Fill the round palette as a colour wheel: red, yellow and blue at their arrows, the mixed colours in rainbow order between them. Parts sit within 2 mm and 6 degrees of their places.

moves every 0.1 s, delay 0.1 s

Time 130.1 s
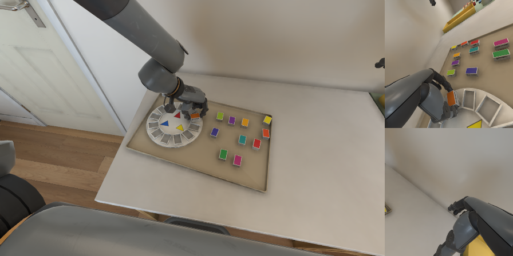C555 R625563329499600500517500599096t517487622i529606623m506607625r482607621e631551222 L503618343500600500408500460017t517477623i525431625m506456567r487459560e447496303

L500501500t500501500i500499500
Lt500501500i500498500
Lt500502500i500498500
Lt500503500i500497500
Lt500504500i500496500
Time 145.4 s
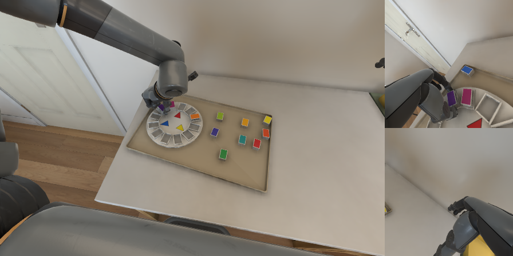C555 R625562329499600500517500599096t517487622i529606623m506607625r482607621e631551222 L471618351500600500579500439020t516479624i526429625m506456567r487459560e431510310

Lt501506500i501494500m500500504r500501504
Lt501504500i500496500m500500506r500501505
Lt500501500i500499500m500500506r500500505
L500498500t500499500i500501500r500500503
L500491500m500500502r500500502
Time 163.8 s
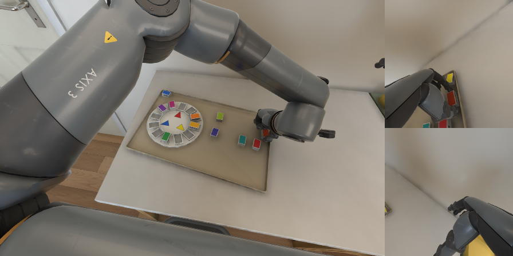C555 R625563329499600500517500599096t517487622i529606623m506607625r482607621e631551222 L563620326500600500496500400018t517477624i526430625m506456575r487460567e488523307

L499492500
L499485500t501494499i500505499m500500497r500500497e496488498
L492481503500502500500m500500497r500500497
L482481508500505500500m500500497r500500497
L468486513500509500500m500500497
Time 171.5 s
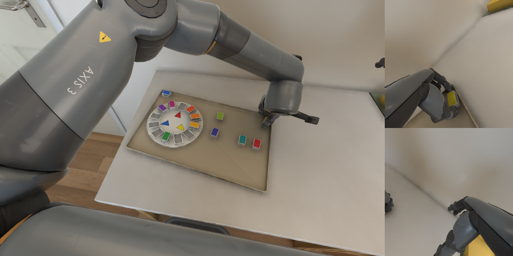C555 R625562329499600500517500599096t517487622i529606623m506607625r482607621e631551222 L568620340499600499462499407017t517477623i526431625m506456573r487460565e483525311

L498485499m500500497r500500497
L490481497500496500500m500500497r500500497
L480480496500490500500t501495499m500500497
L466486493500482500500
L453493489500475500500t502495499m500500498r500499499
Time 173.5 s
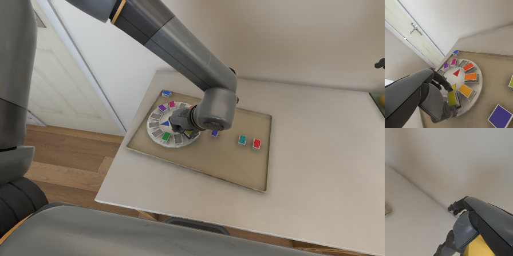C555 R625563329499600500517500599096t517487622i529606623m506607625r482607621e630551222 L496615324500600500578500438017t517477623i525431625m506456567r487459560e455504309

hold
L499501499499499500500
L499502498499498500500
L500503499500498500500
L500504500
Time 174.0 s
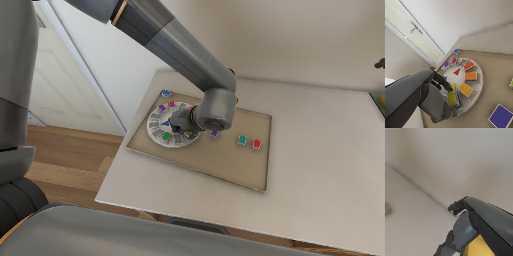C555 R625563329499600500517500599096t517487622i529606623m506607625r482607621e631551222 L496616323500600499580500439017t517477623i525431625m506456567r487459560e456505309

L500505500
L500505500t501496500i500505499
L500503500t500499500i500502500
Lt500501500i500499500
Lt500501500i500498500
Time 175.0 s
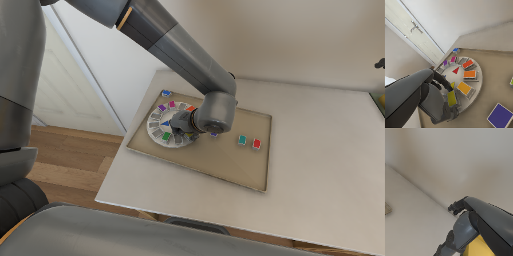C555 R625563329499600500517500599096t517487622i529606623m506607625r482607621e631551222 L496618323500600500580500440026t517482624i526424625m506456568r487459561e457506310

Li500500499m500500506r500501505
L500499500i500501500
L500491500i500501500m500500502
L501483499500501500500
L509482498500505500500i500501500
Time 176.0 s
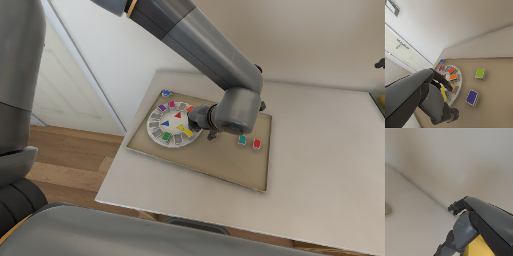C555 R625563329499600500517500599096t517487622i529606623m506607625r482607621e630551222 L516610321499600499550500413026t517483624i526425625m506456574r487460566e464503307

L558499491501533500500e528502493
L558500491500533500500e524505495
L555504491500532499500
L550507492500529499500
L538508495500522499500
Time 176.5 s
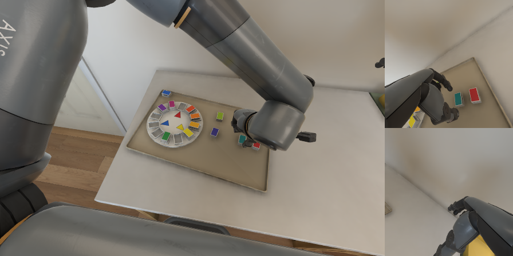C555 R625562329499600500517500599096t517487622i529606623m506607625r482607621e630551222 L546611316499600500492500400026t517483624i526425625m506456574r487460566e478506304

L525508497500515499500
L513505498500508499500
hold
hold
hold
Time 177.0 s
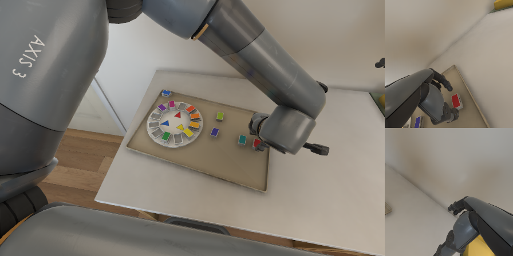C555 R625562329499600500517500599096t517487622i529606623m506607625r482607621e631551222 L553613315499600500478500402026t517483624i526425625m506456574r487460566e480509305

hold
L499506502
L499511503
L500512502
L500511501
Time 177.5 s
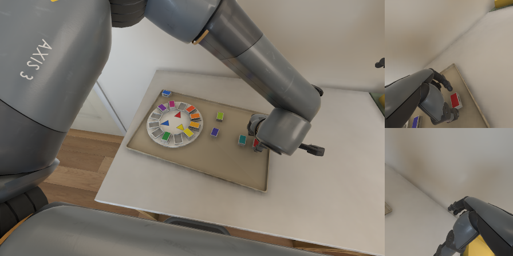C555 R625562329499600500517500599096t517487622i529606623m506607625r482607621e631551222 L553617316499600500478500402026t517483624i526425625m506456574r487460566e482511305

L500509500
L500507500t500497500i500503500
Lt500495500i499505500
Lt500495500i499505500
Lt500496500i499505500
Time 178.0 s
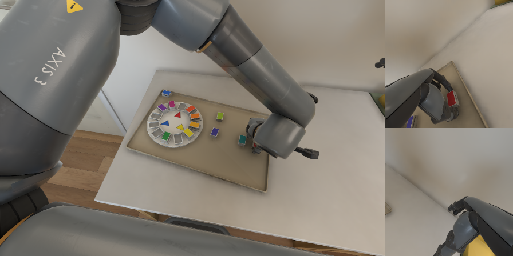C555 R625562329499600500517500599096t517487622i529606623m506607625r482607621e630551222 L553620316499600500478500402020t517479624i526429625m506456574r487460566e483513306

Lt500496500i499505500
Lt500500499i500501500
Lt501496499i500504499m500500499
Lt501495499i500505498m500500497r500500497
L500499499t501494499i500506498
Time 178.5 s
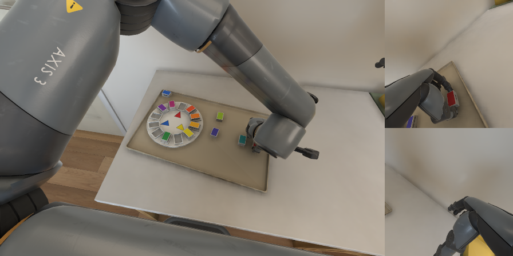C555 R625562329499600500517500599096t517487622i529606623m506607625r482607621e630551222 L553620316499600500478500402017t517478623i525431625m506456573r487460566e483513306

L500492499i500505499m500500497r500500497
L498485501m500500497r500500497
L491481506m500500497
L481481511499499500500m500500497r500499498
L469486520
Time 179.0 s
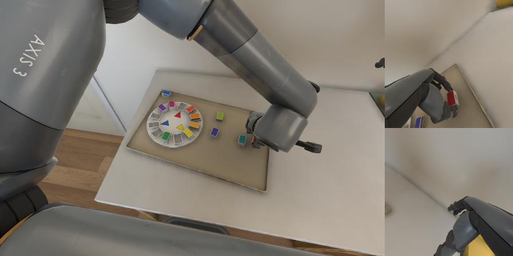C555 R625562329499600500517500599096t517487622i529606623m506607625r482607621e630551222 L549612319500600500479500402017t517477623i525431625m506456568r487460561e476508306

L458492528500499500500e462486505
L451497533
L449499534500498500500
L447500535
L447499535501498501500
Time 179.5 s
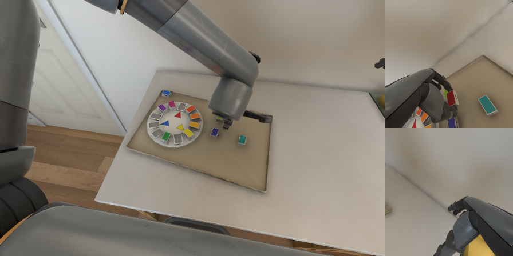C555 R625563329499600500517500599096t517487622i529606623m506607625r482607621e630551222 L523611336500600499481499402017t517477623i525431625m506456567r487459560e452503308

L447499535501498501500e457498495
L448500535500498500500e458499493
L450501533500498500500
L454503530e462509494
L465504523501499501500e468514497
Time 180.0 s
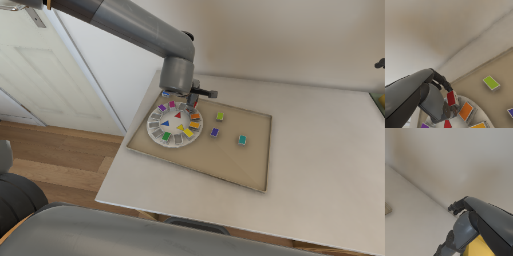C555 R625563329499600500517500599096t517487622i529606623m506607625r482607621e631551222 L496611353500600500484500401017t517477623i525431625m506456567r487459560e429505305

L477505516e479512499
L489507508500499500500e493507501
L497508502
L501505500
L501501500
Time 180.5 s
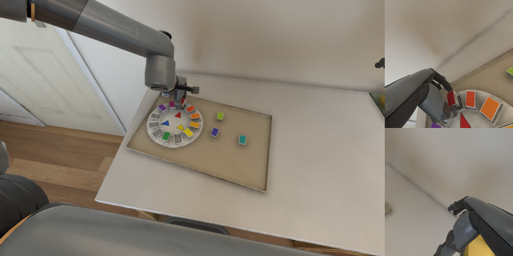C555 R625563329499600500517500599096t517487622i529606623m506607625r482607621e630551222 L489615358500600500485500401017t517477623i525431625m506456567r487459560e424509306

hold
hold
L500502498500499500500
L500503496500498500500
L500503497
L500503499
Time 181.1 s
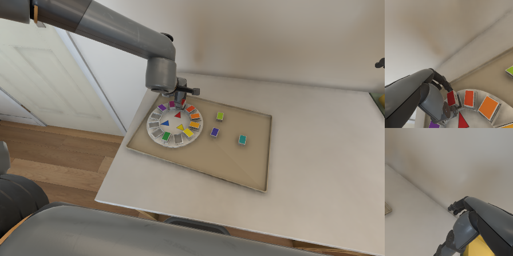C555 R625563329499600500517500599096t517487622i529606623m506607625r482607621e630551222 L489616356500600500487500401017t517477623i525431625m506456567r487459560e424509306

L500504500
L500505500
L500506500
L500505500t500496500i500504499r500500499
L500503500t500499500i500502500
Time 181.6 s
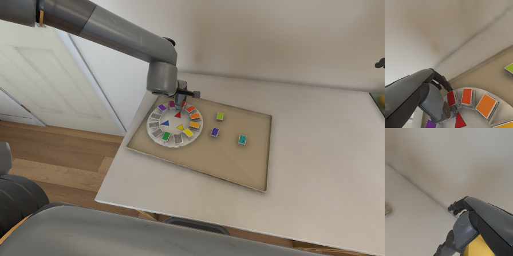C555 R625563329499600500517500599096t517487622i529606623m506607625r482607621e631551222 L489618357500600500487500401017t517477623i525431625m506456567r487459560e425510307

Lt500501500i500499500r500500501
Li500498500r500500501
Lt500502500i500497500
Lt500502500i500497500
Lt500505500i500495500
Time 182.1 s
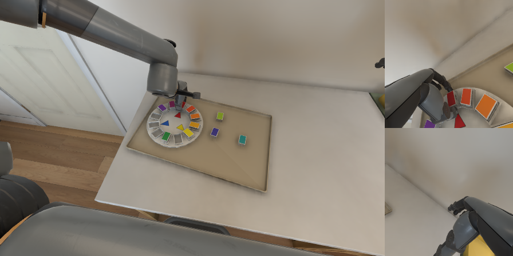C555 R625563329499600500517500599096t517487622i529606623m506607625r482607621e631551222 L489618357500600500487500401020t516479623i526429625m506456567r487459561e425510307

Lt501504500i501495500
Lt500502500i500497500
Lm500500503r500500502
L500498500m500500505r500501504
L500491500m500500506r500501504
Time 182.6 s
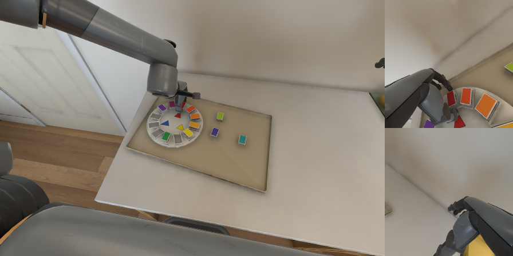C555 R625563329499600500517500599096t517487622i529606623m506607625r482607621e631551222 L489619356500600500487500401026t516483623i526424625m506456569r487459562e425510307

L501484499t501500500r500500503
L510483496r500500502
L522487492500499500500m500500501
L539493486m500500501r500500501
L552497482500498500500e544497512
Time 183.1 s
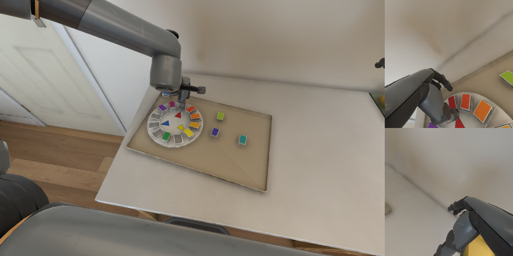C555 R625562329499600500517500599096t517487622i529606623m506607625r482607621e631551222 L496612354500600500488500401026t517483623i526424625m506456574r487460566e430507307

L558501479500498500500e552500512
L556505479500498500500e551505510
L543507484
L528507489500499500500
L513504495
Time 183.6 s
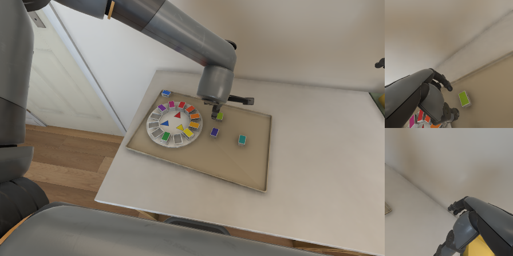C555 R625563329499600500517500599096t517487622i529606623m506607625r482607621e630551222 L523613345499600500491500400026t517483623i526424625m506456575r487460566e453509312

L504501498500500499500
hold
hold
hold
hold
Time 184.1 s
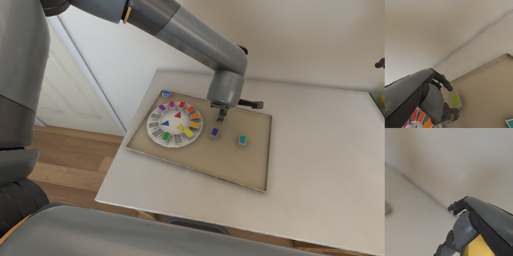C555 R625563329499600500517500599096t517487622i529606623m506607625r482607621e631551222 L525614344500600500492500400026t517483623i526424625m506456575r487460566e454510312

L499504502499500500500
L499509503
L500511503
L500511501
L500509500500499500500
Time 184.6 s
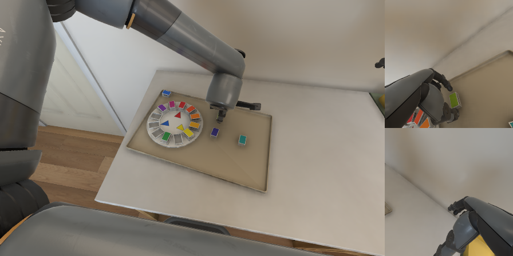C555 R625563329499600500517500599096t517487622i529606623m506607625r482607621e631551222 L525618345500600499492499400026t517483623i526424625m506456575r487460566e456513313

L500506500t500498500i500502500
L499503500t500495500i500504500
L499501500i500504500
Lt500496500i500504500
L500500500t500497500i500504500
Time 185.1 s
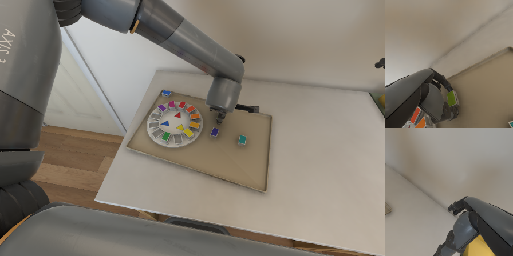C555 R625563329499600500517500599096t517487622i529606623m506607625r482607621e631551222 L525620345500600499493499400019t517478623i526429625m506456575r487460566e456514314

Lt500497500i500504500
Lt500501500i500501500
Lt500497499i500503499m500500499r500500499
L500499500t500496499i500504499m500500497r500500497
L500492500t500494499i499505499
L499484499m500500497r500500497
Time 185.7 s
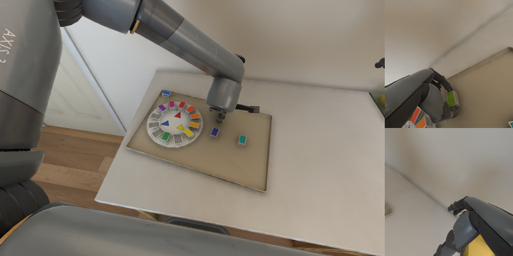C555 R625563329499600500517500599096t517487622i529606623m506607625r482607621e631551222 L525620345500600499493499400017t517477623i526431625m506456573r487460565e456513314

L492481494500498500500m500500497r500500497
L483481488500494500500m500500497r500500497
L471486481500490500500m500500497r500499498
L460493475500487500500
L453498471500485500500e480485489
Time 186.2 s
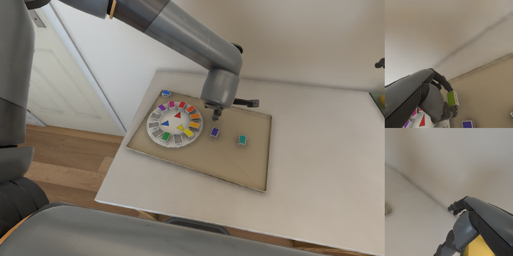C555 R625563329499600500517500599096t517487622i529606623m506607625r482607621e630551222 L516611339500600500504500400017t516477623i526431625m506456568r487459560e447505309

L451500469500483500500
L453502469500483501500
L456505472499485501500
L466506479499489501500
L477506486500492501500t502495499m500500499r500500499
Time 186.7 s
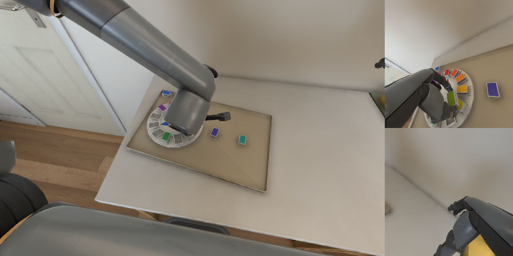C555 R625563329499600500517500599096t517487622i529606623m506607625r482607621e631551222 L491612323500600500532500405017t516477623i526431625m506456568r487459560e436501305

L489508493
L497509498
L500506500
hold
hold
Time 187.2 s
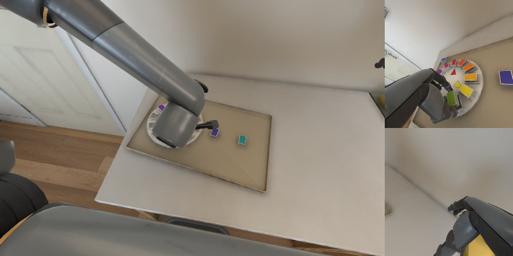C555 R625563329499600500517500599096t517487622i529606623m506607625r482607621e630551222 L487615320500600500536500407017t517477623i526431625m506456567r487459559e437503306

hold
L500501499500498500500
L500502499500497500500
L500504499
L500505500
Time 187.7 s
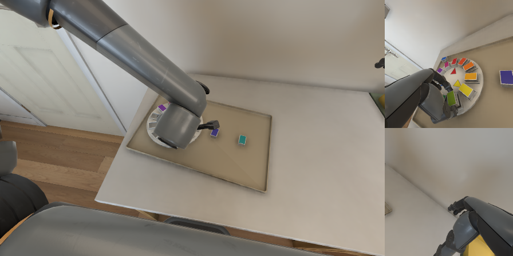C555 R625563329499600500517500599096t517487622i529606623m506607625r482607621e630551222 L487616319499600500539500408017t517477623i526431625m506456567r487459559e438503307

L500506500
L500505500t501497500i500504499
L500503500t500499500i500501500
Lt500501500i500499500
Lt500501500i500498500
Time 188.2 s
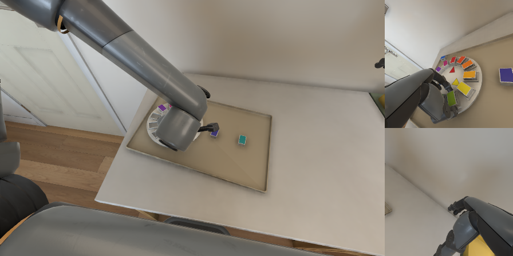C555 R625563329499600500517500599096t517487622i529606623m506607625r482607621e631551222 L487618320499600500539500408018t517478623i526430625m506456567r487459559e440505308

Lt500502500i500498500
Lt500503500i500497500
Lt500504500i500496500
Lt500504500i500496500
Lt500502500
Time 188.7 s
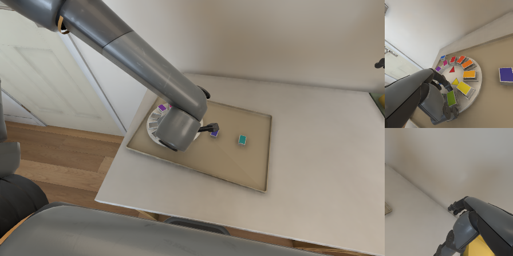C555 R625563329499600500517500599096t517487622i529606623m506607625r482607621e631551222 L487618319499600500539500408024t517482623i526426625m506456567r487459559e440505308

Lm500500504r500501503
L500498500m500500506r500501505
L500491500m500500506r500501505
L501483500m500500504r500500504
L509482499500502500500
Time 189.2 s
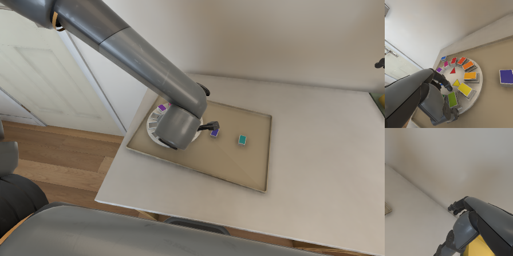C555 R625563329499600500517500599096t517487622i529606623m506607625r482607621e630551222 L487614320499600500539500408026t517483623i526425625m506456573r487460565e438502306

L519486499500506500500e507491495
L532491499500510500500m500500501r500500501e520495499
L544495499500512500500e528500504
L552498498500514500500e533504506
L554500498499516500500e535505505
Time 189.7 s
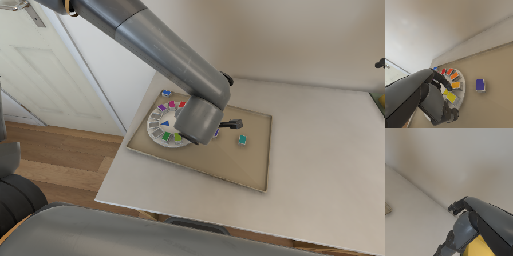C555 R625562329499600500517500599096t517487622i529606623m506607625r482607621e630551222 L506610319499600500521500402026t517483623i526425625m506457575r487460567e449501307

L555500498500517500500
L555500499500516499500
L552503499500515499500
L547506499500514499500
L537508499500511499500
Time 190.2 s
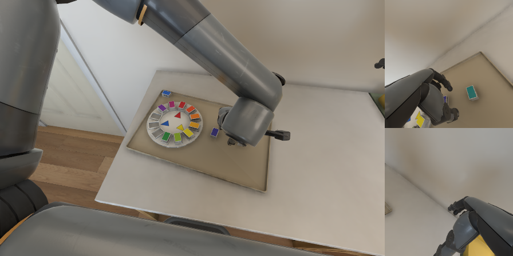C555 R625563329499600500517500599096t517487622i529606623m506607625r482607621e630551222 L535611319499600500492500400026t517483623i526425625m506457575r487460567e467507308

L524508500500508499500
L512505500
hold
hold
hold
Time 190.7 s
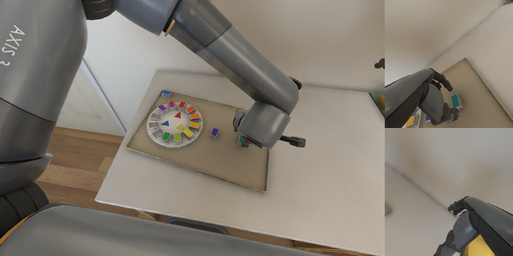C555 R625563329499600500517500599096t517487622i529606623m506607625r482607621e631551222 L542614319500600500485500401026t517483623i526425625m506457575r487460567e471510309

hold
L499505502
L499511503
L499513502
L499511501
